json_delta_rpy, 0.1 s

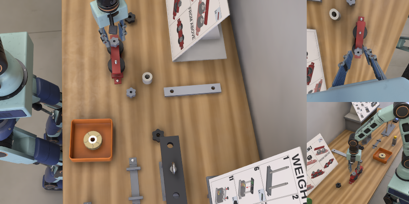R 376 132 93, 1 0 -100, -94 -35 -1, 43. Base. Camera 426 -569 1183, 5 39 -92, 100 -10 1

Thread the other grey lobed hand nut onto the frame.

{"arm": {"position": {"x": 3.7, "y": -13.6, "z": 0.4}, "rotation": {"roll": -0.2, "pitch": 0.3, "yaw": 10.7}}}
